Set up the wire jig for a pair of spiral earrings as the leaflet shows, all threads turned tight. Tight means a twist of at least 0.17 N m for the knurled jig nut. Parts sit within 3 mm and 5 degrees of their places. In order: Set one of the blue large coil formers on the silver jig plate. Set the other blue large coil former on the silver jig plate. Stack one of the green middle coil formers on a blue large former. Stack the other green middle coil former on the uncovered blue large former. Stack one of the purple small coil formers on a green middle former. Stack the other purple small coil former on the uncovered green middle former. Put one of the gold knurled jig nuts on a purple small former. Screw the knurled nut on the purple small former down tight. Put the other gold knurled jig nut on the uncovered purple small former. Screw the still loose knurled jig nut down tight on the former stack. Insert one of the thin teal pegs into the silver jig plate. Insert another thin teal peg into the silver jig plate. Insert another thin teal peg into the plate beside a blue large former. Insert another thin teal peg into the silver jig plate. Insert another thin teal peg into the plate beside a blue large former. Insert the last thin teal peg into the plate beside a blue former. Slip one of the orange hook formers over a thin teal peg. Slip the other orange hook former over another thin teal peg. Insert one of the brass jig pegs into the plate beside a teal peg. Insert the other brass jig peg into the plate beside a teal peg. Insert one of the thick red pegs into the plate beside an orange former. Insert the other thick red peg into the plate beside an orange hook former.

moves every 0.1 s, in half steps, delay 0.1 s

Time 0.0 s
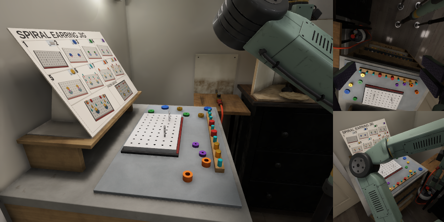C523 R594520400500600500512500401120e537494340

hold
B500498498
B499493493
B499485487
B498477480
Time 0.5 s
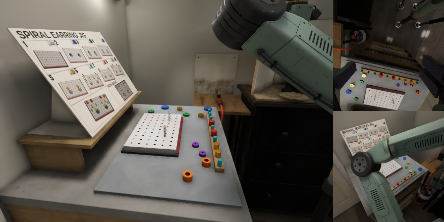C523 R596520404500600500510500401120e537494345

B498471475
B497466471
B496463467
B496461465
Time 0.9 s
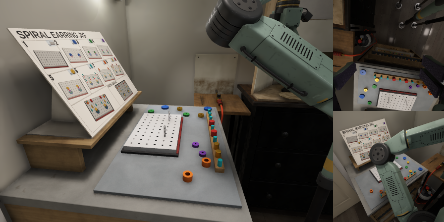C523 R602520424500600500502500400120e539494370

B496460465
B496462467
B496464468
B497468471
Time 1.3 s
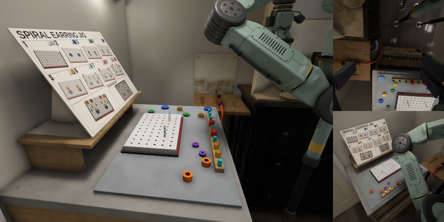C523 R612520447500600500491500400120e543494400

B498474476
B499480482
B499487488
B499494495
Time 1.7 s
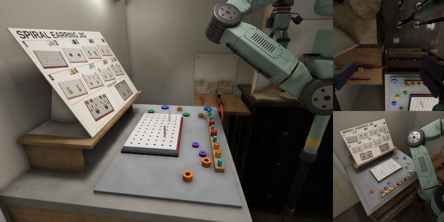C523 R618520459500600500486500401120e547494414

hold
hold
hold
hold
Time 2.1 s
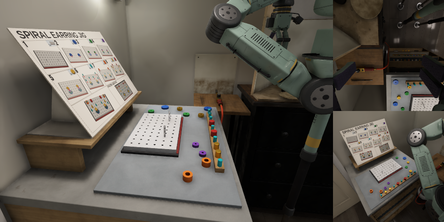C523 R619520460500600500486500401120e548494416

hold
hold
R482502500500500500460
R459502498500500500460
R434508496500500500460
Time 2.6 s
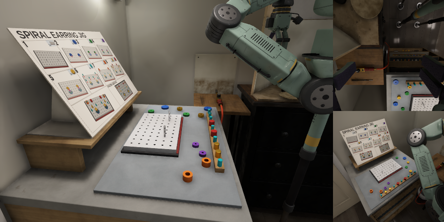C523 R616520460500600500485500401118e545496415

R418514496500500500460
R407522495500500500460e458534441
R404528495500500500460e464520423
R404534495498500501462e474508413
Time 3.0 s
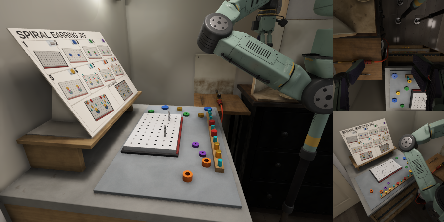C523 R601523459501600500485500401090e538502407

R407538495e478514421
R410544495e483516423
R410550495e483520430
R414554494e490514432
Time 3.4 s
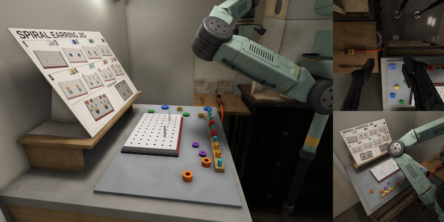C523 R578533458501600500485500401052e532507386

R415560496e490522441
R422568495e489534452
R431572498e494520453
R441578498e496518459
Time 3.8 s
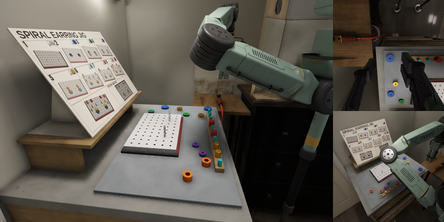C523 R560547457501600499485499401052e530512375

R453578497
R467576499
R479564500
R492546499
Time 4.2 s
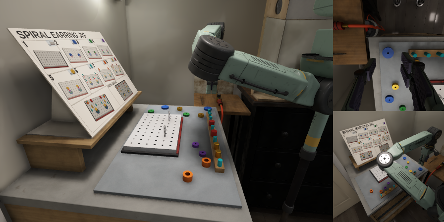C523 R551563456501600499485499401052e528519371

R497532500
R500516500
hold
hold
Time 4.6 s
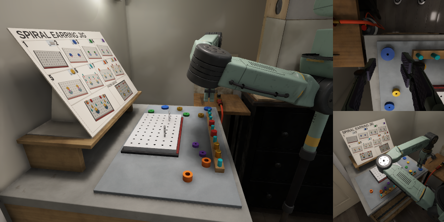C523 R550569456500600500485500401052e528521370

hold
R500516503
R501532504
R503536503
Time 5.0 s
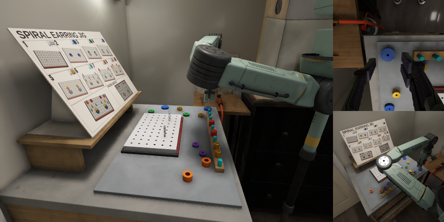C523 R551571457500600499485499401052e528521370

R503528503
R501514502
hold
hold
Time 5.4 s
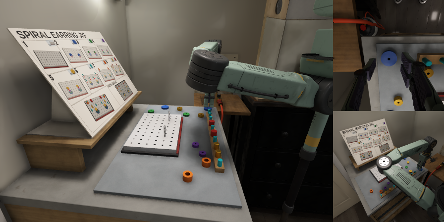C523 R551576457500600500485500401052e527524371

R500516500
R500530500
R500528500
R500516500
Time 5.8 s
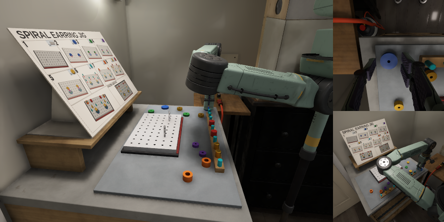C523 R551581457500600500485500401052e527526371

R500508500
hold
hold
R500500500503500500460
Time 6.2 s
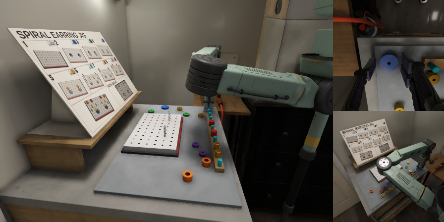C523 R551582457500600500485500401052e527527371

R500500500502500499460
R500500500500500500460
R500500500500500500460
R500500500500500500460
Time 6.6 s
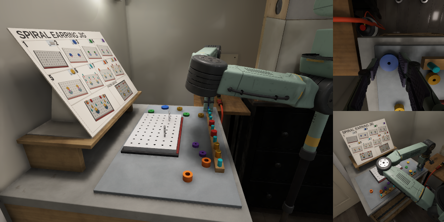C523 R551582457500600500485500401037e527527370

hold
hold
hold
hold
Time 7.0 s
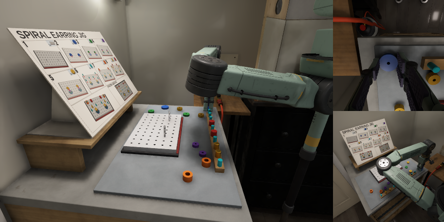C523 R551582457500600500485500401034e527527370

hold
R500490500
R500478497
R491460486
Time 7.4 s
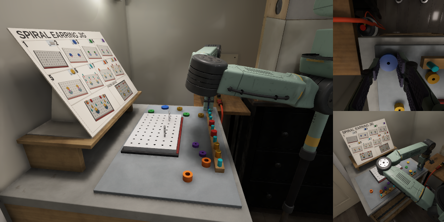C523 R551579457500600500485500401034e527526370

R480448473
R464444451
R453452432
R446462420e529480413
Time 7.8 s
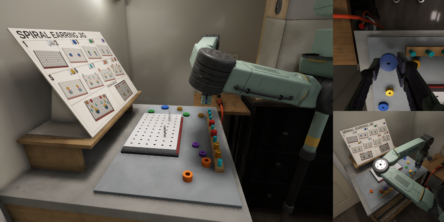C523 R545570449500600501485501401034e529523363

R443472417e538470411
R443478417e538480421
R440482417e536496425
R438486414e546482425
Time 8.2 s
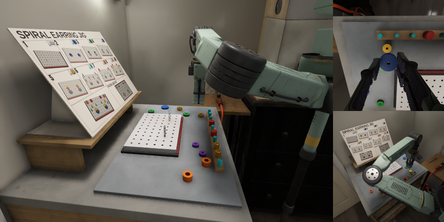C523 R531563429501600501485501401034e538519340

R439488412498498501500e549482430
R441490414e541502440
R439492412e537510445
R439496412e545486451
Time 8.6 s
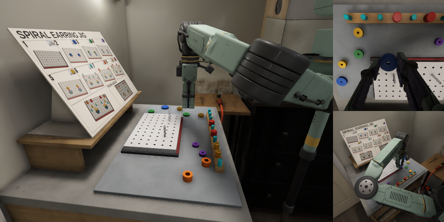C523 R518561410500600501486501401034e547519326

R441498414e543482458
R442500418e531500466
R444504421
R451508429
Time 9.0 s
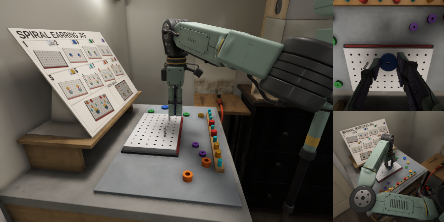C523 R505561393500600501486501401034e554518318

R460510443
R473512462
R482514476
R493510488
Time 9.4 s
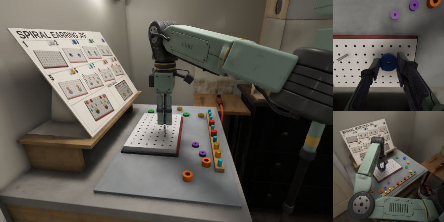C523 R499563384500600500486500401034e556520316

hold
hold
hold
R498502501
R498506501
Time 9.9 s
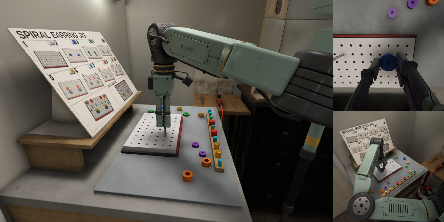C523 R499564383500600500486500401034e556521315

R500508500
R500506500
R500506500
R500508500
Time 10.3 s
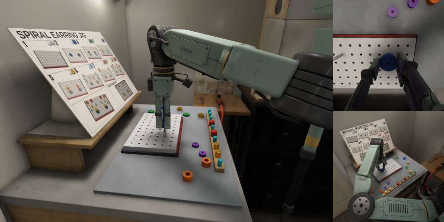C523 R499565383500600500486500401034e556522315

hold
hold
hold
R500514500
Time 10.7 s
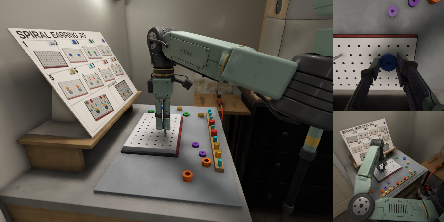C523 R499566383500600500486500401034e556522315

R500530500
R500538500
R500536500
R500528500
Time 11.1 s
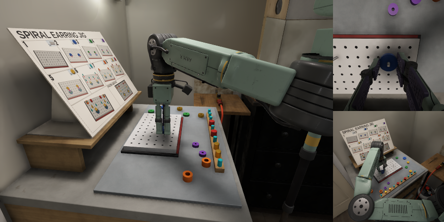C523 R499573383500600500486500401034e556526314

R500516500
R500510500
R500506500500500500513
hold
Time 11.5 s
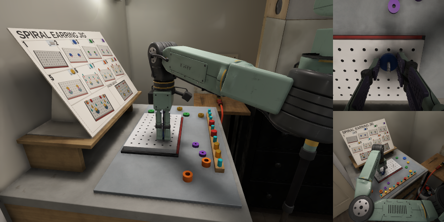C523 R498576383500600500486500401034e556527314

hold
hold
hold
hold
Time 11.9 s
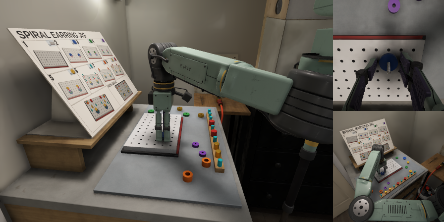C523 R498576383500600500486500401047e556527314

R500498500
R500484500
R500466500
R500450500
R500440506500500500505
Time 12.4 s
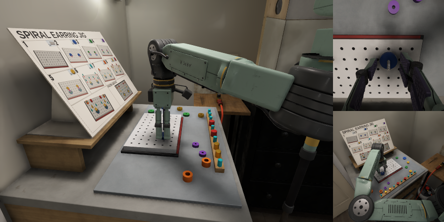C523 R499571383500600500486500401047e556524315

R500444537
R501458572
R499476595
R500488602
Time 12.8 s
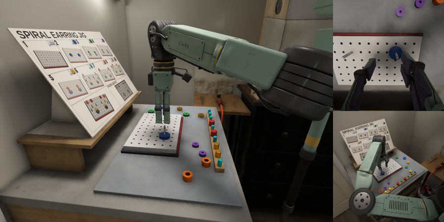C523 R499562390500600500486500401052e552519320

R498496603
R498500603
R498504603
R499508605
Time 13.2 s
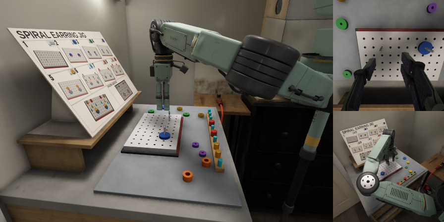C523 R498560415500600500486500401052e539516339

R499512605
R498514603
R498516601
R500522599
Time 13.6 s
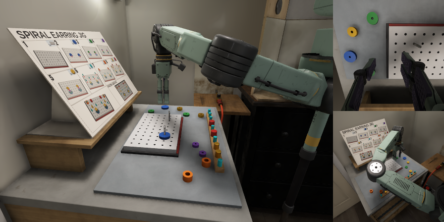C523 R498563437500600500486500401052e532516358

R500528597
R499534589
R498538569
R498538551
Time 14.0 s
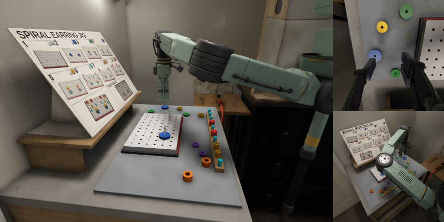C523 R498569457500600500486500401052e528519374

R500536531
R500528513
R500514503
hold
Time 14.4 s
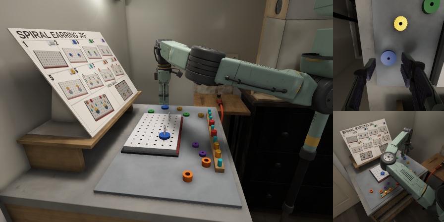C523 R498576463500600500486500401052e527522378

R500500500
hold
R500502500
R500516500
R499530498
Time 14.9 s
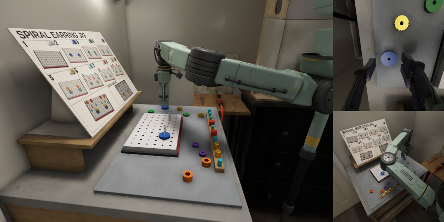C523 R498577463500600500486500401052e527523378

R499528498
R500516500
R501508502
hold
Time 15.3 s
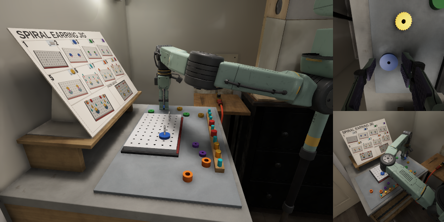C523 R498581463500600500486500401052e526525377

hold
R500500500500500500460
R500500500500500500460
R500500500500500500460
R500500500500500500460
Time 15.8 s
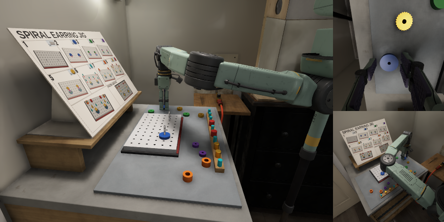C523 R498582463500600500486500401046e526525377

R500500500500500500461
hold
hold
hold
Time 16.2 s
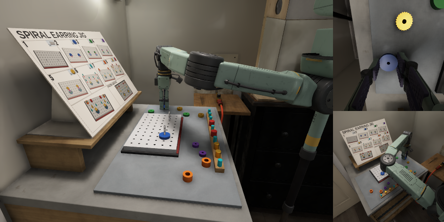C523 R498582463500600500486500401034e526525377

hold
hold
R500482500
R499464496
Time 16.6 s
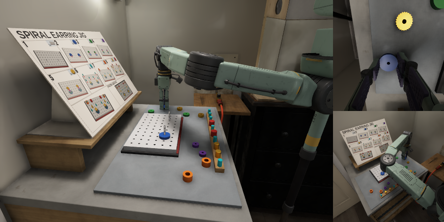C523 R498581463500600500486500401034e526524377

R502444480
R505432459
R507436431
R509448409
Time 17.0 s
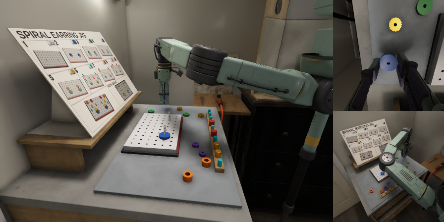C523 R499571459500600500486500401034e528520374

R509466399
R511476394
R511486392e535490405
R512494393
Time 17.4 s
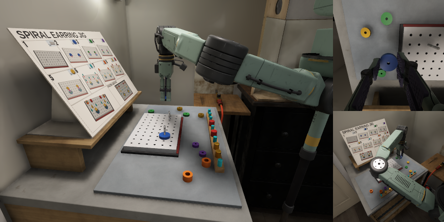C523 R501562435499600501486501401034e535515349

R510502406
R508506423
R504512449
R503514466
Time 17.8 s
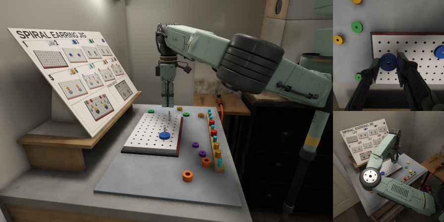C523 R503562417500600501486500401034e541516335

R500510484
hold
R500500500
hold
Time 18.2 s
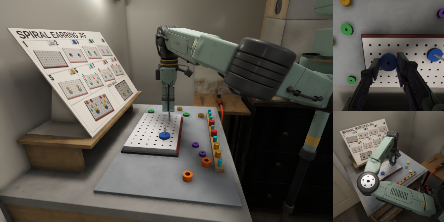C523 R503564414500600500486500401034e542517334

R500500500
R500504500
R499506498
R499508498
R500508500
